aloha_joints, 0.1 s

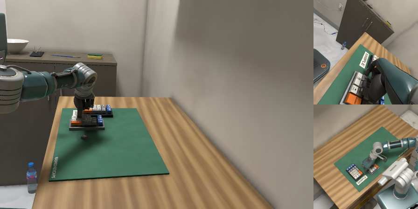R joints 72 44 -86 111 98 -56 -40, 421 -3 33, -1 1 -100, -16 99 1, 5, tips 18 33 106, 18 60 108, 7 45 64, -10 42 58, -22 41 52. Torso joints 650. Base. Camera 634 -1065 463, 8 95 -32, 99 -5 9
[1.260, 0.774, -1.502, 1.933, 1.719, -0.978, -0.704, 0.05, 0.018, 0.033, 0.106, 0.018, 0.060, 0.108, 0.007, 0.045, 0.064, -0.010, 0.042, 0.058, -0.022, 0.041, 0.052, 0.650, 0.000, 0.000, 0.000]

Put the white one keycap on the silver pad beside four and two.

[1.259, 0.774, -1.502, 1.933, 1.718, -0.978, -0.704, 0.00, 0.018, 0.036, 0.105, 0.018, 0.056, 0.106, 0.007, 0.045, 0.065, -0.011, 0.042, 0.058, -0.021, 0.040, 0.053, 0.650, 0.000, 0.000, 0.000]
